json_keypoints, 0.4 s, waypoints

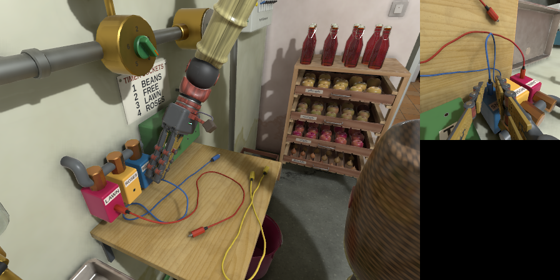R 638 230 89, 15 56 -81, -13 83 55, 25. Camera 264 543 464, 48 -71 -52, -84 -55 -3
{"arm": {"points": [620.2, 162.6, 186.4, 641.1, 211.5, 76.5, 635.4, 248.4, 100.9]}}

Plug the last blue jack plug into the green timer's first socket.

{"arm": {"points": [577.8, 137.5, 209.0, 599.7, 183.0, 97.5, 595.7, 222.9, 123.2]}}
